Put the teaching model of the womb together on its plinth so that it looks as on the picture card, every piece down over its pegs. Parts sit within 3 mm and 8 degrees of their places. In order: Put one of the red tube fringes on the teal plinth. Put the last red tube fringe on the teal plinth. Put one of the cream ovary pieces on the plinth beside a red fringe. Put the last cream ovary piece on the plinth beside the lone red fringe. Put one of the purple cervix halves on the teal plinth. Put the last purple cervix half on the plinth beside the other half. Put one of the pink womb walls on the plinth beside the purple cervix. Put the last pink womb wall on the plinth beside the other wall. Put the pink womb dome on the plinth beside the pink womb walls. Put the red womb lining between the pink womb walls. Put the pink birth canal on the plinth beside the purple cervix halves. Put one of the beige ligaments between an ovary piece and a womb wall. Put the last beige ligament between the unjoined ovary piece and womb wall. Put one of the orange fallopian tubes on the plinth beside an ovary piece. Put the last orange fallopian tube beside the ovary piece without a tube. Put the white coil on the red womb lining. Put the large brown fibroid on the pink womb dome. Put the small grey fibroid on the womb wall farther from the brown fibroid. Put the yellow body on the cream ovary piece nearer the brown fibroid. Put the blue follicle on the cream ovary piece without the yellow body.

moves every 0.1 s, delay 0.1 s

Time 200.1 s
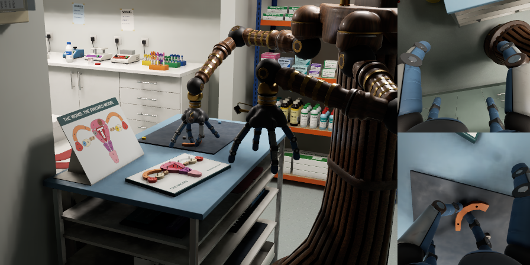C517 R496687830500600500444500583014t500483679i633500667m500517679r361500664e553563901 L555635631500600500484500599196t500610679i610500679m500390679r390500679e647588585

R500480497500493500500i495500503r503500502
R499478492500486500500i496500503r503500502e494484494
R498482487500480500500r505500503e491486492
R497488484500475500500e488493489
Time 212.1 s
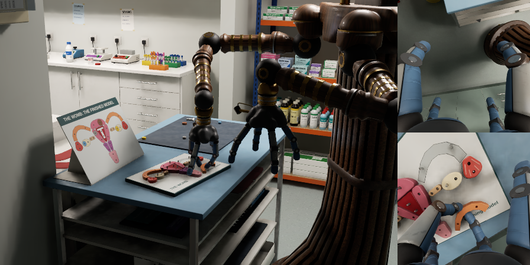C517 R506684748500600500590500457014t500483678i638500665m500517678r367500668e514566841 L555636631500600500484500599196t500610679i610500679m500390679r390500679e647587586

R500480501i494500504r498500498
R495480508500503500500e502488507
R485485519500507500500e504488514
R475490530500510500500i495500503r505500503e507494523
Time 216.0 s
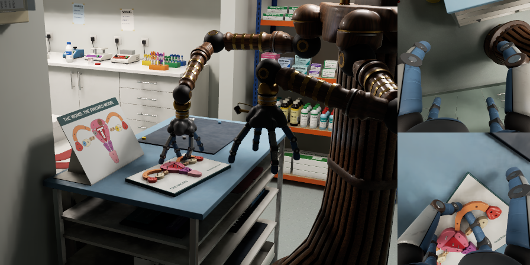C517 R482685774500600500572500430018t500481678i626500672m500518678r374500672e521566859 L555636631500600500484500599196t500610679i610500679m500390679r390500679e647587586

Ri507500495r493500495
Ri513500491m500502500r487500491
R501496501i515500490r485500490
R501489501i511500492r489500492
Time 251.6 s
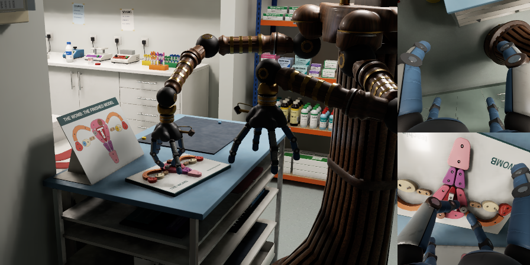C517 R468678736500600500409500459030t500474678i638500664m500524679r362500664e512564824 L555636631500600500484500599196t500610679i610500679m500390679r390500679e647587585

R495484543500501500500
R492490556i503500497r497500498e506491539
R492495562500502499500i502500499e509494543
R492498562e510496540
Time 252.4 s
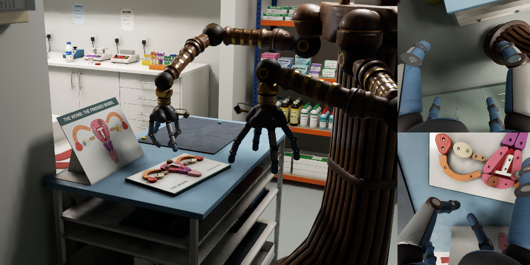C517 R461671783499600499407499462030t500475678i646500658m500524679r356500659e521557860 L556636631500600500484500599196t500610679i610500679m500390679r390500679e647587585

R485500561r497500497e513503527
R483499560501502500500e512504523
R480500559e510508519
R477499558e508510515
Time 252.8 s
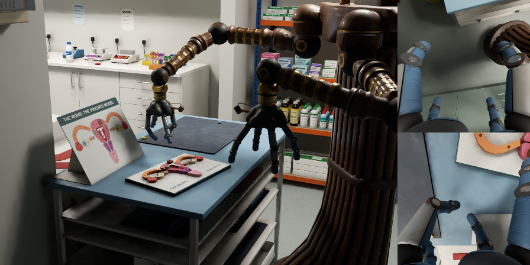C517 R454672809500600500406500465030t500475678i646500658m500524679r356500660e528559872 L555636631500600500484500599196t500610679i610500679m500390679r390500679e647587585

R474499556500501500500e505510509
R472500554500502500500e501513503
R468499553e498515497
R467501550501501501500e494518490 Le496501500
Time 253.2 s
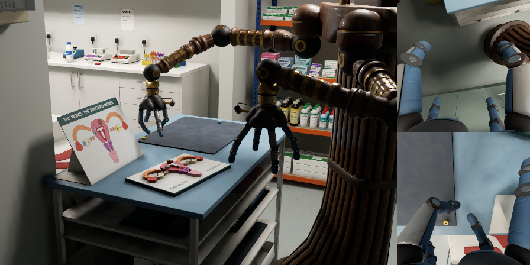C517 R442671834501600499406501466030t500475678i646500658m500524679r356500660e530564875 L555635631500600500484500599196t500610679i610500679m500390679r390500679e647587585

R468505546501501501500e491520484
R471508541
R481511528
R491512514
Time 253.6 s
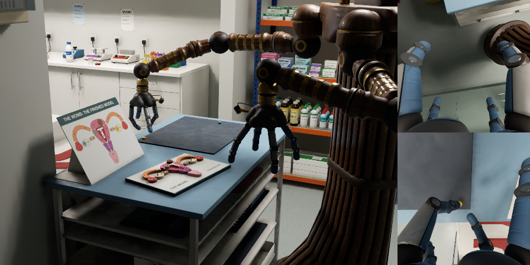C517 R428674854501600499406501467030t500475678i646500658m500524679r356500660e526573869 L555635631500600500484500599196t500610679i610500679m500390679r390500679e647587585

R498507504
hold
R501499499501501501500
hold
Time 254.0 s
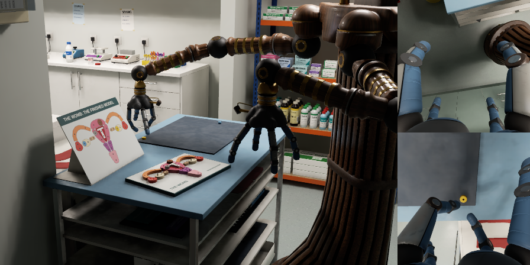C517 R427677856500600500406500467030t500475678i646500658m500524679r356500660e526574868 L555635631500600500484500599196t500610679i610500679m500390679r390500679e647587585

hold
R501499500
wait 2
R501498499
hold
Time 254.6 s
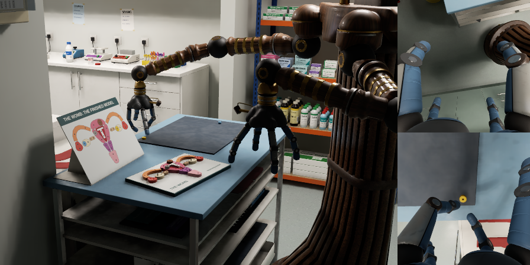C517 R427677856500600500405500468030t500475678i646500658m500524679r356500660e526574868 L555635631500600500484500599196t500610679i610500679m500390679r390500679e647587585

hold
hold
R506505499
R510511498
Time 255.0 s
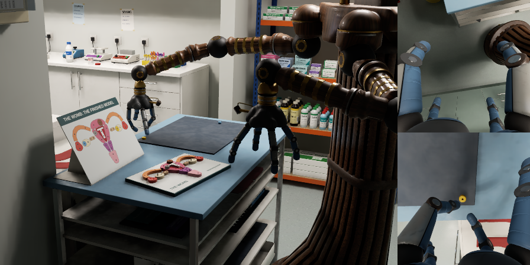C517 R427677855500600500405500468030t500475678i646500658m500524679r356500660e526574869 L555635631500600500484500599196t500610679i610500679m500390679r390500679e647587585

R510517499
R508519498
R505517499e498510493
R502511500
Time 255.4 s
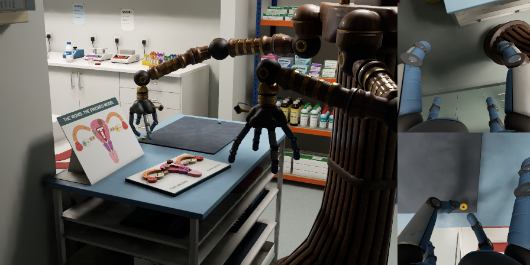C517 R430685854500600500405500468030t500475678i646500658m500524679r356500660e527578870 L556635631500600500484500599196t500610679i610500679m500390679r390500679e647587585

R501504500
hold
hold
Rt500504500m500495500r498500498
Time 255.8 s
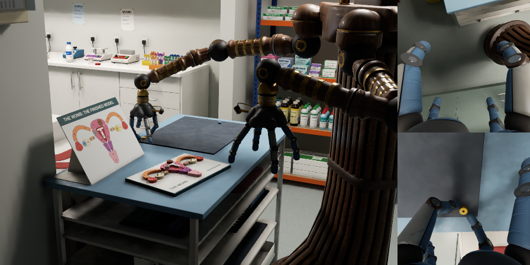C517 R430687854500600500405500468030t500475678i646500658m500524679r356500660e527579869 L555635631500600500484500599196t500610679i610500679m500390679r390500679e647587585

hold
Rt500504500m500495500
Rt500501500m500499499r497500497
Rt500503498i497500502m500494497r499500499
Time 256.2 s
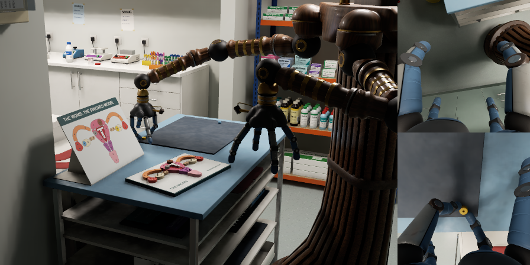C517 R430687854500600500405500468021t500479679i646500658m500520679r358500661e527579869 L555635631500600500484500599196t500610679i610500679m500390679r390500679e647587585

Rt500504498i494500505r502500502
Ri492500506r503500503
Ri492500506r504500503
Ri492500506
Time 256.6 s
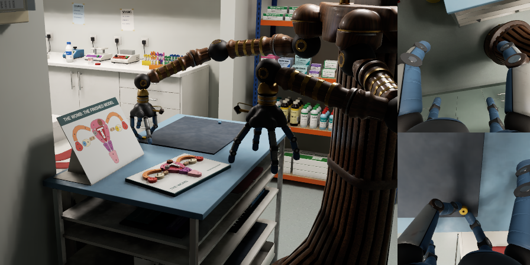C517 R430687854500600500405500468019t500480678i638500664m500518678r362500665e527579869 L555635631500600500484500599196t500610679i610500679m500390679r390500679e647587585

Ri493500505r501500501
Ri493500505r499500499
R501496500i494500504m500495498
R501489500i495500503r499500499
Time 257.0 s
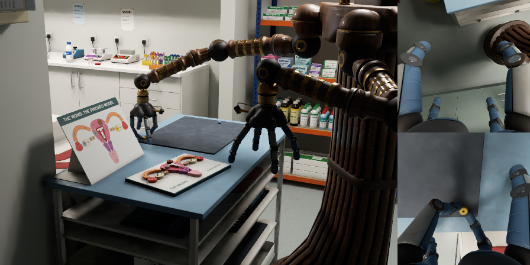C517 R430687854500600500405500468018t500480678i629500670m500518678r367500668e527578869 L555635631500600500484500599196t500610679i610500679m500390679r390500679e647587585

R504481498
R507475493500501500500i498500501r497500498
R514475481500502500500e503480508
R524480466500504500500e504477509
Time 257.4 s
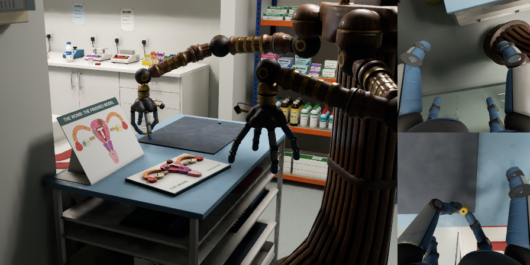C517 R433678850500600500405500469018t500480678i626500672m500518678r367500668e529571874 L555635631500600500484500599196t500610679i610500679m500390679r390500679e647587585

R532487455500506500500e503479507
R535493451499507499500e502482502
R536498449499507499500e498488497
R535498449499507499500e496491494
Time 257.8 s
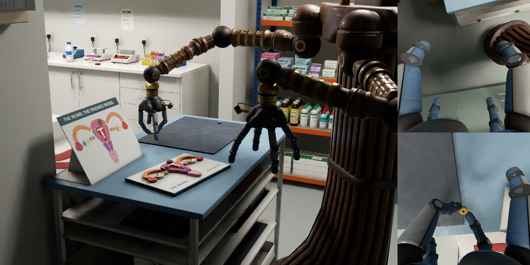C517 R447674829499600501402499479018t500480678i626500672m500518678r365500667e531561877 L556635631500600500484500599196t500610679i610500679m500390679r390500679e647587585

R536500449499506499500e494491490
R535499449499506500500e492492487
R536500449499507499500e491496485
R535498449499507499500e489495481
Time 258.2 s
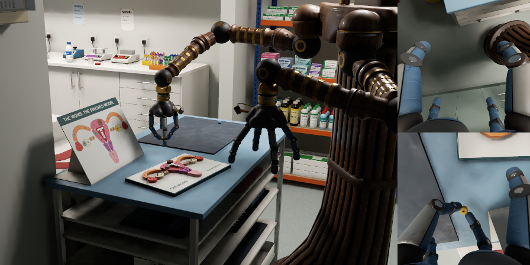C517 R462674806499600500401499490018t500480678i626500672m500518678r365500667e528556873 L555635631500600500484500599196t500610679i610500679m500390679r390500679e647587585

R536500449499506499500e488499479
R536500449499506499500e488500478
R535499450500506500500e487498474
R535500450500506500500e486499470
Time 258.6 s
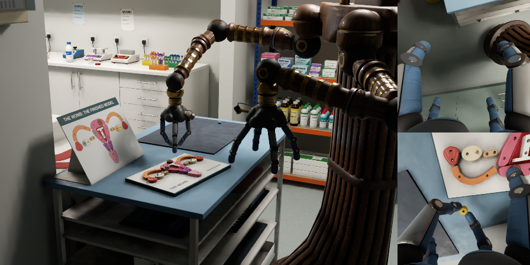C517 R478674783500600501400500500018t500480678i626500672m500518678r365500667e523553863 L555636631500600500484500599196t500610679i610500679m500390679r390500679e647587585

R534501452499506500500e487503471
R532503455499506499500e488507472
R525506465499505499500e490508475
R516508479499503500500e493510482
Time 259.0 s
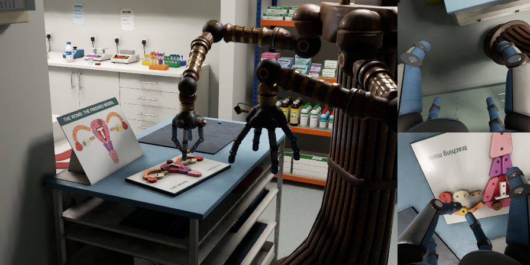C517 R491676763500600500400500509018t500480678i626500672m500518678r365500667e518554850 L556636630500600500484500599196t500610679i610500679m500390679r390500679e647587585

R508507491e496507489
Re498504495
R502500501
hold
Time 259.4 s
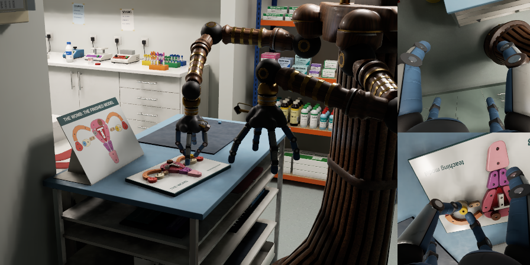C517 R493678760500600500400500510018t500480678i626500672m500518678r365500667e517555848 L555635631500600500484500599196t500610679i610500679m500390679r390500679e647586586

R501500501
hold
hold
R500500502
hold
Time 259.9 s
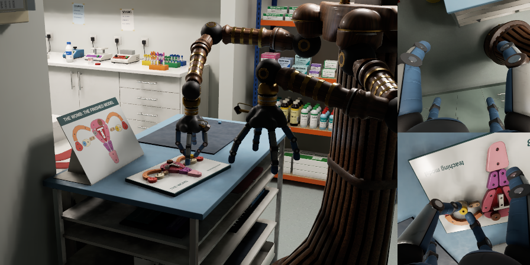C517 R493678760500600500400500510018t500480678i626500672m500518678r365500667e517556849 L556636631500600500484500599196t500610679i610500679m500390679r390500679e647587586

hold
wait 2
R501500502
R501503502
R501506501
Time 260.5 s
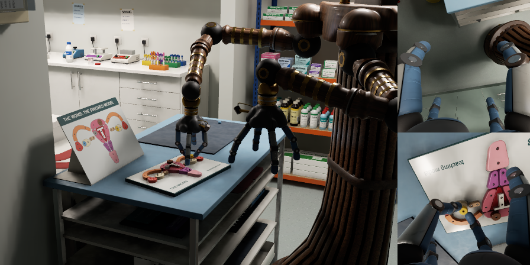C517 R493678761500600500400500510018t500480678i626500672m500518678r365500667e517556849 L556636631500600500484500599196t500610679i610500679m500390679r390500679e647587586

R500507501
R500507501
hold
hold
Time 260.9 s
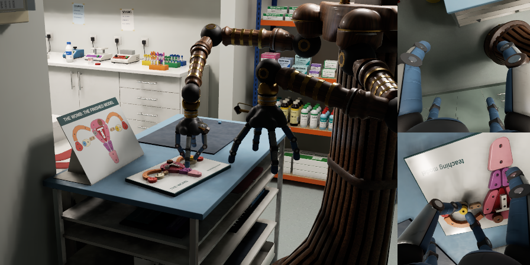C517 R492682761500600500400500510018t500480678i626500672m500518678r365500667e517559848 L555636631500600500484500599196t500610679i610500679m500390679r390500679e647587586

hold
hold
Rt500502499m499496498
Rt500501500m500499500
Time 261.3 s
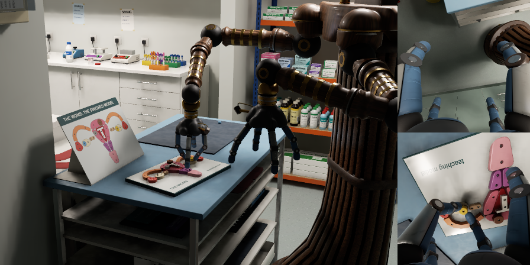C517 R492682761500600500400500510018t500480678i626500672m500518678r365500667e517558848 L556636631500600500484500599196t500610679i610500679m500390679r390500679e647587586

Rt500499500m500501500
Rt500499500m500501500
Rt500498500m500502500
Rt500498500m500502500
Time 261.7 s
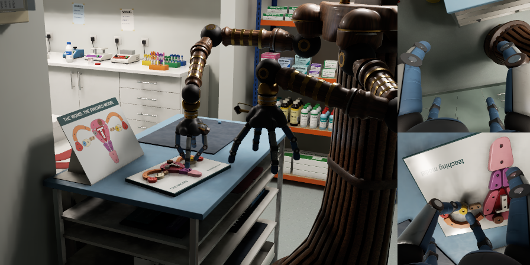C517 R492682761500600500400500510022t500478678i626500672m500520678r365500667e517558848 L555636631500600500484500599196t500610679i610500679m500390679r390500679e647587586

Ri501500499m500503500
Ri510500493m500503500r494500495
R501498501i514500491
R501492501i515500490r491500492
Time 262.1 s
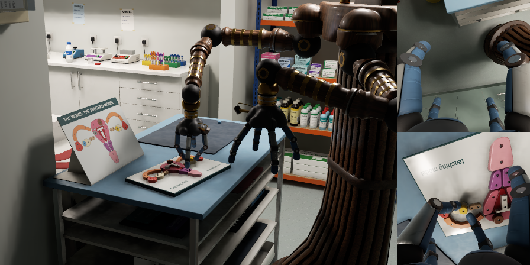C517 R492681761500600500400500510026t500477678i635500666m500523678r363500666e517558848 L555636631500600500484500599196t500610679i610500679m500390679r390500679e647587586

R501486503i510500492r491500492
R504481514i505500495r491500492
R507479529501501500500i503500497r493500494e510482523
R510484545r497500497e516482535
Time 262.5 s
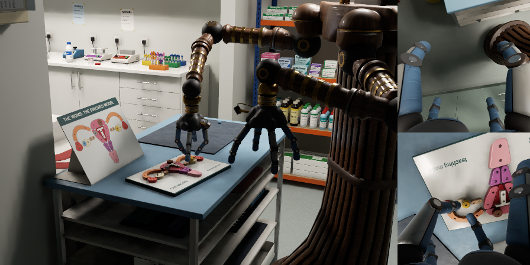C517 R494674767499600500401499510027t500477678i641500662m500523678r358500661e519552855 L555636630500600500484500599196t500610679i610500679m500390679r390500679e647587585

R512491556500501499500i505500496r496500496e522486545
R513496562i505500496e526488547
R514498563500501500500e529489546
R514499563500501500500i501500499e532490545
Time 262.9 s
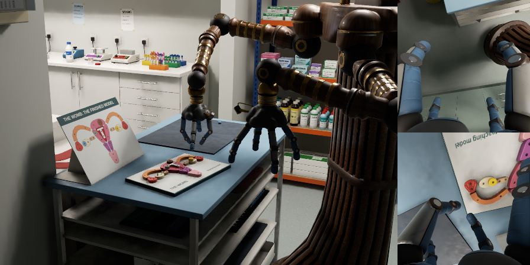C517 R499671793499600500401499511027t500477678i645500658m500523678r358500662e532546876 L555635631500600500484500599196t500610679i610500679m500390679r390500679e647587585

R514500562500501499500i501500499e533490541
R515500562i502500498e535490538
R514500563501502500500e538490537
R514500563e539491534
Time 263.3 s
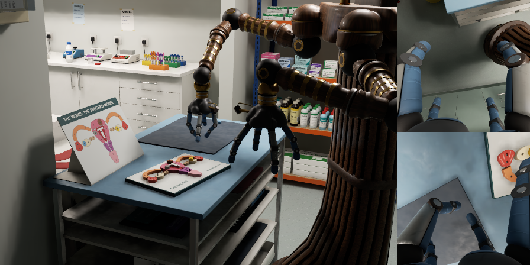C517 R506671820500600500401500513027t500477678i644500659m500523678r358500661e549541894 L555636631500600500484500599196t500610679i610500679m500390679r390500679e647587585

R514499563e540491531
R514499562500501499500e541490528
R514500562e541492525
R514500562500501500500e541493522
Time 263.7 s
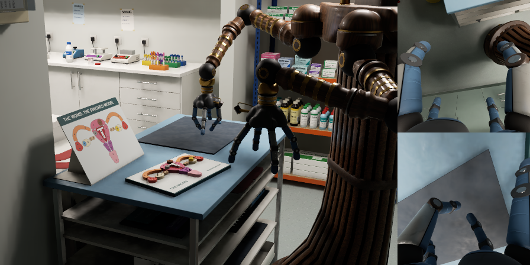C517 R512671848500600499401500514027t500477678i644500659m500523678r358500661e568536907 L556635631500600500484500599196t500610679i610500679m500390679r390500679e647587585

R514500562501502500500e540494520
R514500562e538495517
R514499562e539500516
R514499562500501500500e547512520
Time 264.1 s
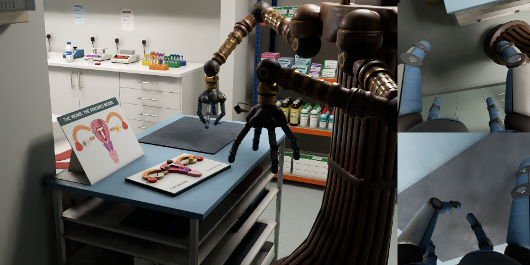C517 R518671875500600500401500516027t500477678i644500659m500523678r358500661e587534916 L555635631500600500484500599196t500610679i610500679m500390679r390500679e647587585

R514500562e543516517
R514500562500502500500e536508511
R514500562e529504507
R514500561501501500500e526505506
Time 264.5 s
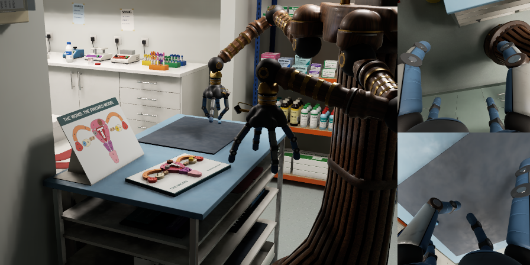C517 R524672903500600499402500518027t500477678i644500659m500523678r358500661e605539922 L556635631500600500484500599196t500610679i610500679m500390679r390500679e647587585

R514501560e522507505
R513505557501501500500e515506503
R512508551e508506502
R508510535501501501500
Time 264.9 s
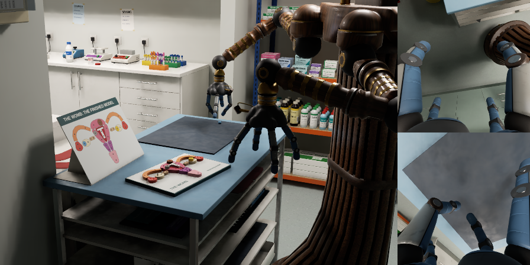C517 R529674928500600499402501518027t500477678i644500659m500523678r358500661e613542923 L556635631500600500484500599196t500610679i610500679m500390679r390500679e647587585

R505511518
R503508506
R501501502
hold
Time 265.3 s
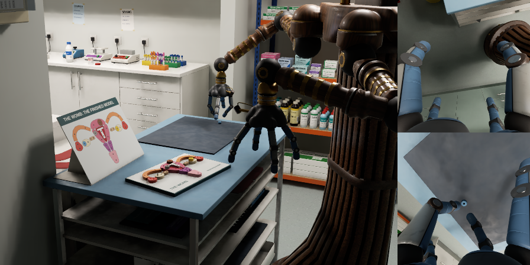C517 R530678934500600499402500519027t500477678i644500659m500523678r358500661e614545924 L555635631500600500484500599196t500610679i610500679m500390679r390500679e647587585

hold
hold
R501499499
R501499498
hold
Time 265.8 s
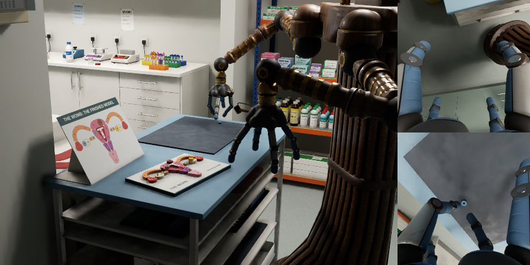C517 R530677933500600500402500519027t500477678i644500659m500523678r358500661e614545924 L555635631500600500484500599196t500610679i610500679m500390679r390500679e647587585

hold
R501499499
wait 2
R501505499
R501512499
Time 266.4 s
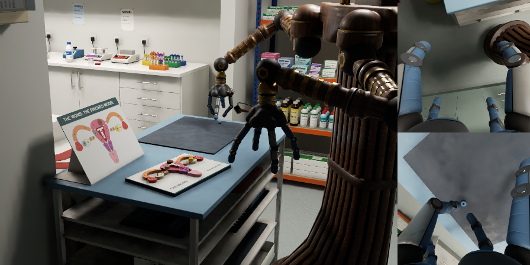C517 R530678933500600500402500519027t500477678i644500659m500523678r358500661e614546924 L555635631500600500484500599196t500610679i610500679m500390679r390500679e647587585

R501517500
R501519500e491512501
R501515499
R501510499
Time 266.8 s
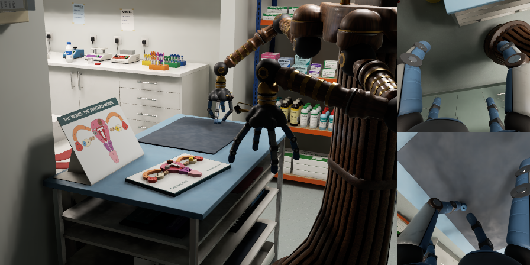C517 R530686933500600500402500519027t500477678i644500659m500523678r358500661e612551925 L555635631500600500484500599196t500610679i610500679m500390679r390500679e647587585

hold
hold
hold
Rt500502501i502500498m500498501
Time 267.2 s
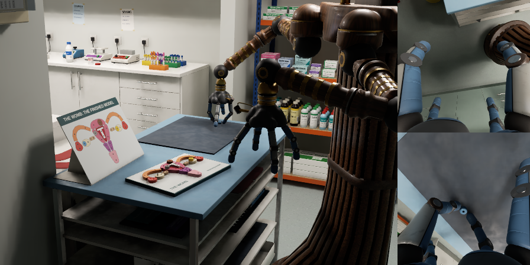C517 R530687933500600500402500519027t500477678i644500659m500523678r358500661e612552925 L555635631500600500484500599196t500610679i610500679m500390679r390500679e647587585

Rt500504501m500496501
Rt500505500m500495500
Rt500502499m500498499r496500496
Rt500505498i500500499m500493497r498500498
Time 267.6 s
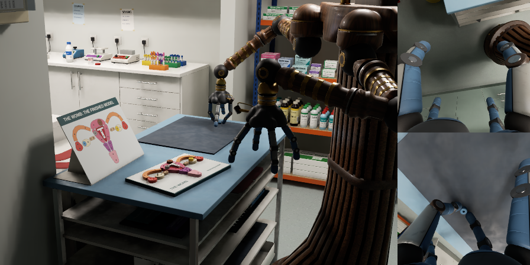C517 R530687933500600500402500519019t500481679i643500660m500519679r358500661e612552925 L555635631500600500484500599196t500610679i610500679m500390679r390500679e647587585

Ri497500502r501500501
Ri496500503r502500502
Ri498500502r503500502
Rt500504498m500495498r503500502
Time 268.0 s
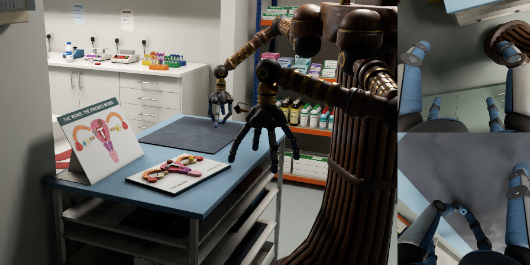C517 R530687933500600500402500519016t500482679i635500667m500517678r362500664e612552925 L555635631500600500484500599196t500610679i610500679m500390679r390500679e647587585

Ri501500499r502500502
Rr505500503
R501498499
R501492499
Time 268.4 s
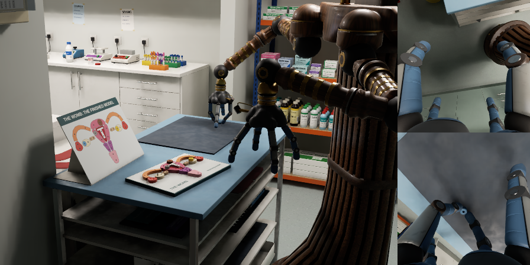C517 R530687933500600500402500519015t500482679i632500669m500517679r368500668e612551925 L555635631500600500484500599196t500610679i610500679m500390679r390500679e647587585

R501485499i503500498m500494497r506500503
R499477493500501500500r506500504
R496474483500502500500
R490478466500503500500i501500499e486477494
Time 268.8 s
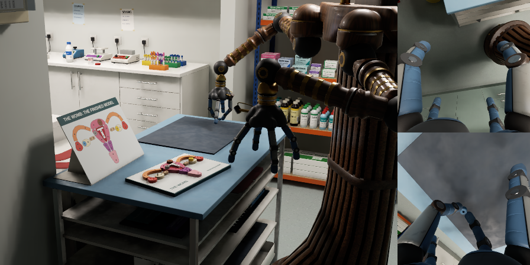C517 R529679930499600500402499521015t500482679i634500667m500517678r373500672e613545924 L555635631500600500484500599196t500610679i610500679m500390679r390500679e647587585

R485484450500504500500
R482490442500505499500
R482495440500505499500i498500501e469493493
R482499439499505500500e464495491
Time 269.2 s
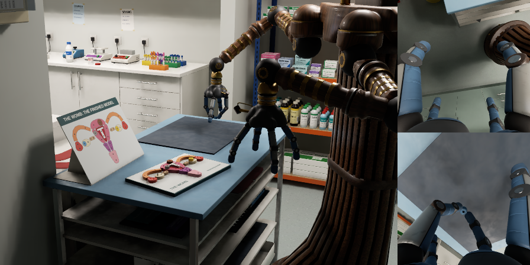C517 R521674906500600501404500528015t500482679i633500668m500517678r374500672e601538921 L555635631500600500484500599196t500610679i610500679m500390679r390500679e647587585

R482499439499505500500i496500502e463498490
R482499439499505500500i496500502e467506492
R482499439499506500500i495500503e471519495
R482499440500506500500
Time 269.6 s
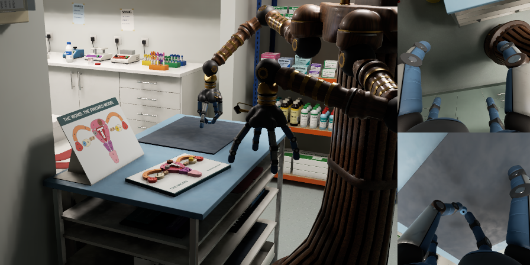C517 R513674879500600500407500536015t500482679i628500671m500517678r374500672e587541917 L555635631500600500484500599196t500610679i610500679m500390679r390500679e647587585

R482500440500505501500
R482500439499504501500e458508482
R482499440499505500500
R482498440500505500500
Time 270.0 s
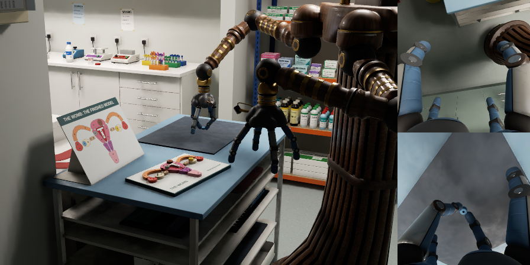C517 R505674855500600500409500542015t500482679i626500672m500517678r374500672e573544912 L555635631500600500484500599196t500610679i610500679m500390679r390500679e647587585

R482499440500505500500e454510471
R482499440499505500500e454510467
R482499440499505501500e457512466
R482499440499505501500e458514463
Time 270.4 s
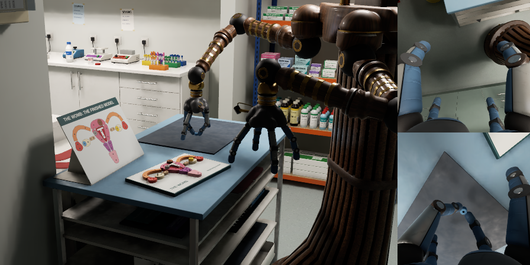C517 R495674825500600500414500551015t500482679i626500672m500517678r374500672e549549896 L555635631500600500484500599196t500610679i610500679m500390679r390500679e647587585

R482499440500505501500e460513461
R482499440500505501500e462513458
R482500440499506500500e464513455
R482499440499506500500e467513454
